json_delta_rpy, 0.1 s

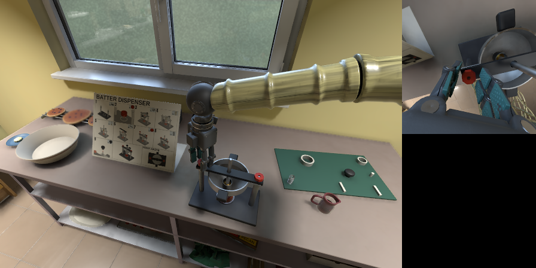R 555 177 187, 0 1 -100, -50 -86 0, 41. Base. Camera 131 28 664, 73 26 -63, 34 -94 0

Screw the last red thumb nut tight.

{"arm": {"grip": 0.01}}
